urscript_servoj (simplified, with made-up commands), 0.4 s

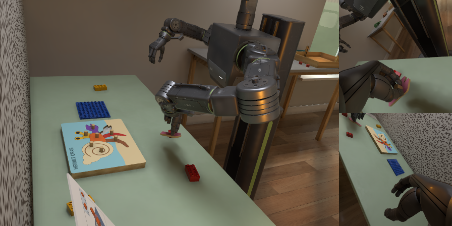R joints 114 122 -104 137 97 -68 -20, 302 -372 183, 2 -3 -100, 81 58 -1, 35, tips 13 15 105, 20 63 105, 6 63 106, -8 33 55, -18 33 50. L joints 87 66 -108 126 114 -56 -73, 320 168 75, 0 -2 -100, 47 88 -1, 7, tips 13 -30 105, 20 -49 105, 5 -49 105, -8 -34 54, -18 -33 49. Torso joints 636. Base. Camera 587 1044 573, -24 -87 -42, -97 21 12
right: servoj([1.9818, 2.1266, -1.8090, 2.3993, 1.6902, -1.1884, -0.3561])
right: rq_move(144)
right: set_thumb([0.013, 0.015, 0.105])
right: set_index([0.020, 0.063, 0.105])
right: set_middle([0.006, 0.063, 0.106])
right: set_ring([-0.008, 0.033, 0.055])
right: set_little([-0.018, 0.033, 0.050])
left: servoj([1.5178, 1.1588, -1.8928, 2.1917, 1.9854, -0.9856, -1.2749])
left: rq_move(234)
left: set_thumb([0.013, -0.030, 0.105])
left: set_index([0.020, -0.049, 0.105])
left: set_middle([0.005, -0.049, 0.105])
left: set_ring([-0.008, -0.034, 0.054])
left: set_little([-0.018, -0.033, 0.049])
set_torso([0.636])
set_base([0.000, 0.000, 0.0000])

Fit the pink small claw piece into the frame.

right: servoj([1.9813, 2.1281, -1.8103, 2.3997, 1.6892, -1.1874, -0.3575])
left: servoj([1.6082, 0.9734, -1.9194, 2.0363, 1.7326, -0.6576, -0.4805])
left: rq_move(255)
left: set_thumb([0.013, -0.032, 0.104])
left: set_index([0.020, -0.048, 0.105])
left: set_middle([0.005, -0.048, 0.104])
